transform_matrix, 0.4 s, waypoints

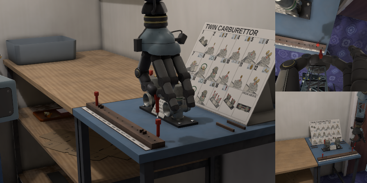R 571 -72 936, 0 0 -100, -4 -100 0, 7, tips 0 -17 158, 30 95 176, 0 13 160, -30 105 172. Base. Camera -172 -953 1232, 59 77 -24, 79 -62 -3
matrix: 0.999 -0.040 0.003 0.571 -0.040 -0.999 0.002 -0.072 0.003 -0.003 -1.000 0.936; gripper: 0.007; thumb: 0.000 -0.017 0.158; index: 0.030 0.095 0.176; middle: 0.000 0.013 0.160; ring: -0.030 0.105 0.172
base: 0.000 0.000 0.000

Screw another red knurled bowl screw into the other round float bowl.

matrix: 0.633 0.774 -0.003 0.605 0.774 -0.633 0.008 -0.056 0.005 -0.007 -1.000 0.961; gripper: 0.000; thumb: 0.000 -0.011 0.155; index: 0.030 0.095 0.177; middle: 0.000 0.003 0.155; ring: -0.030 0.108 0.170
